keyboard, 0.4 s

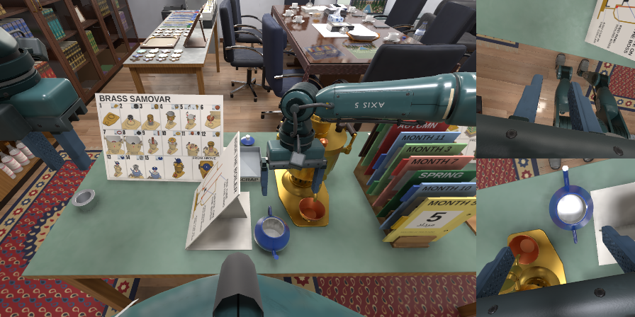R 122 409 314, 3 98 -21, -100 3 -4, 109. L -257 233 231, 0 100 1, 100 0 0, 32. Base. Head 0 45. Camera 609, 0 70 71, 100 0 0

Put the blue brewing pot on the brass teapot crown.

R> a26 f57 s9 k2 q16 j1
